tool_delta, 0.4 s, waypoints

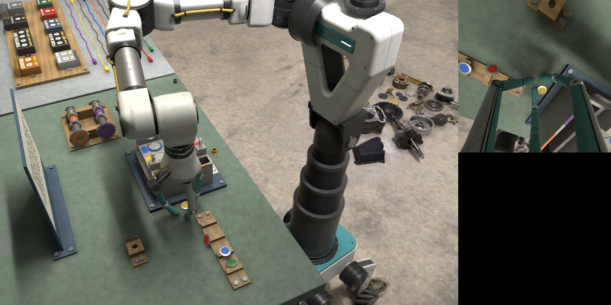R -99 765 629, -1 100 3, -43 -3 90, 19, tips 0 -8 200, 17 10 199, -17 10 199. Camera 777, 0 68 74, 100 0 0

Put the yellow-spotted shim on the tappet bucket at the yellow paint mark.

R514490500503500500502t500497499i500501500m500500500
